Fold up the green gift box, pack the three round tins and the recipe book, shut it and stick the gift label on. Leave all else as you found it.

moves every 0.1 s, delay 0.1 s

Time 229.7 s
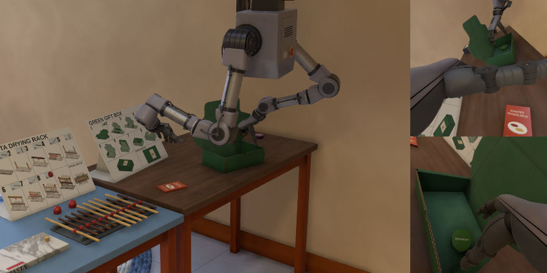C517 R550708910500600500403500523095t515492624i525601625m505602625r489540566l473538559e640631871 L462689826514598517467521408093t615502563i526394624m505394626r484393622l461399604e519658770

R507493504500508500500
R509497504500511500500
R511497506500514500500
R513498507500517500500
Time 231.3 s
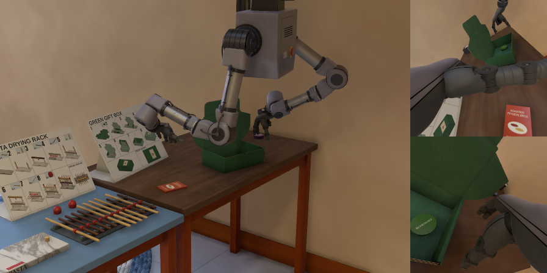C517 R573704923505600501460501592095t515492624i525601625m505602625r489540566l473538559e648621867 L462689826514598517467521408093t615502563i526394624m505394626r484393622l461399604e519658770

R518500517502515495500
R518500521502512495500
R516501528501509495500
R514502537501508496500
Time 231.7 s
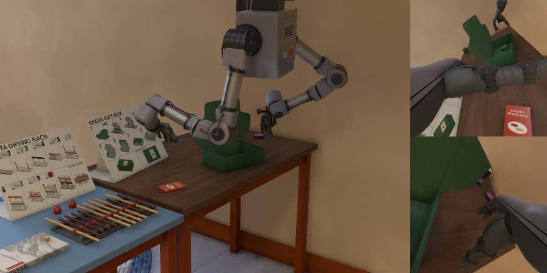C517 R581704930512599503479500598095t515492624i525601625m505602625r489540566l473538559e649622874 L462689826514598517467521408093t615502563i526394624m505394626r484393622l461399604e519658770

R511503547501507496500
R509503555501505496500
R506504557500504496500
R504505556500504497500
